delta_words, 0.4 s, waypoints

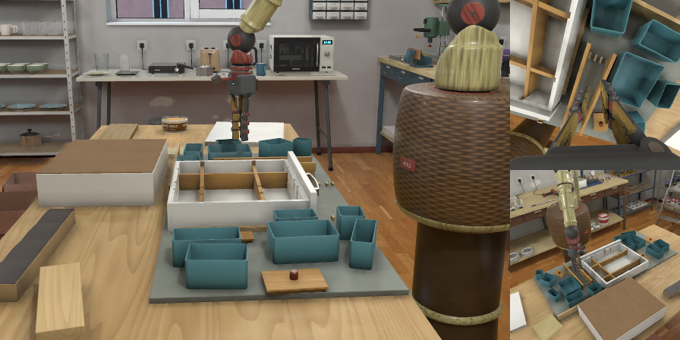R -38 370 1756, 0 100 -1, -46 1 89, 22. Base. Camera 509, 0 27 96, 100 0 0

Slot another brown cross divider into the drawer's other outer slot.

R right 3 down 10 away 26 cw 23 B500500500
